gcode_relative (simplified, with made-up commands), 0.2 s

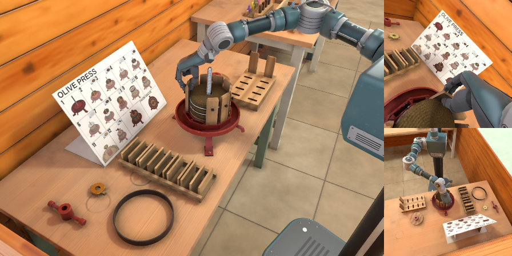R 630 174 194, -1 1 -100, 82 58 -1, 6, tips 15 37 125, 24 58 126, 6 58 125, -10 42 56, -22 42 51. Base. Camera -67 821 838, 54 -52 -67, -69 -73 1

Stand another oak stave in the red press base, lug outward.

G91 G1 X-0.1 Y0.3 Z-0.3 A0.0 B0.0 C0.0 S8.2
M100 (thumb) -0.9 -9.5 2.6
M100 (index) 0.7 5.3 1.6
M100 (middle) 0.0 4.5 1.5
